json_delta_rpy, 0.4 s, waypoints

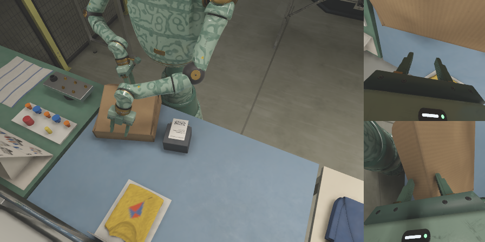R 253 -126 129, 26 31 -91, 88 30 36, 55. L 513 -28 123, 40 -14 -90, -22 95 -24, 55. Base. Camera 900 502 1060, -49 -26 -83, -43 90 -3

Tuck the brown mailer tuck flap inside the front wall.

{"right": {"position": {"x": 0.1, "y": 0.0, "z": -0.2}, "rotation": {"roll": 0.0, "pitch": -0.1, "yaw": 0.0}}, "left": {"position": {"x": 19.4, "y": -4.3, "z": -14.1}, "rotation": {"roll": 4.1, "pitch": -2.3, "yaw": -6.5}}, "base": {"forward": 0.0, "left": -0.2, "turn_left": 0.0}}
